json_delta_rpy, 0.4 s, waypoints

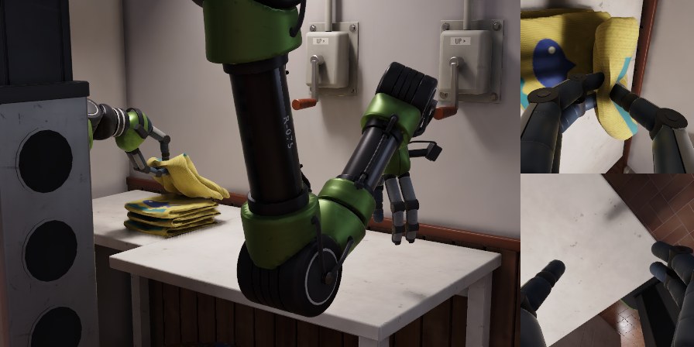R 501 -163 123, 9 0 -100, -61 -79 -6, 89, tips 0 -54 145, 12 53 147, -12 53 147. L 587 459 142, 67 -8 -74, 73 -9 68, 2, tips 0 9 143, 12 -9 145, -12 -11 145. Base. Camera -561 -764 431, 76 62 -18, 63 -77 -1

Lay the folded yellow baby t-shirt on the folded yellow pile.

{"right": {"position": {"x": 0.1, "y": 0.0, "z": 0.0}, "rotation": {"roll": 0.1, "pitch": 0.0, "yaw": 0.0}, "grip": 0.72, "thumb": {"thumb_x": 0.0, "thumb_y": -0.1, "thumb_z": 0.0}, "index": {"index_x": 0.0, "index_y": -0.4, "index_z": 0.0}, "middle": {"middle_x": 0.0, "middle_y": -0.4, "middle_z": 0.0}}, "left": {"position": {"x": -21.0, "y": -1.6, "z": -24.0}, "rotation": {"roll": -0.4, "pitch": -3.6, "yaw": 0.0}, "grip": 0.00, "thumb": {"thumb_x": 0.0, "thumb_y": -7.7, "thumb_z": -3.3}, "index": {"index_x": 0.0, "index_y": 5.5, "index_z": -2.1}, "middle": {"middle_x": 0.0, "middle_y": 7.4, "middle_z": -2.8}}, "base": {"forward": 0.0, "left": 0.1, "turn_left": 0.0}}
